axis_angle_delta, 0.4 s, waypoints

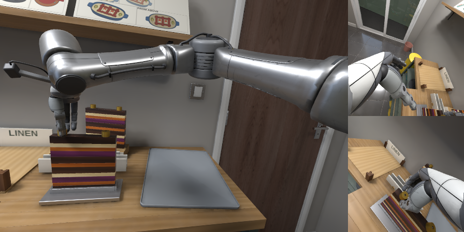R 740 -28 214, 0 0 -100, 96 -28 0, 28, tips 15 29 134, 25 73 135, 7 73 135, -11 73 131. L 574 228 371, 64 -49 -59, -36 -87 33, 104, tips 9 10 133, 25 -112 135, 7 -113 135, -11 -113 131. Base. Camera 195 89 386, 66 -72 -21, -72 -69 9

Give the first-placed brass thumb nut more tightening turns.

right position: 0.0 0.1 0.0; rotation: 0.88 0.10 0.46 0.4; gripper: 2.0; thumb: 0.0 0.3 0.0; index: 0.0 -0.4 0.0; middle: 0.0 -0.5 0.0; ring: 0.0 -0.5 0.0
left position: 0.0 0.1 0.0
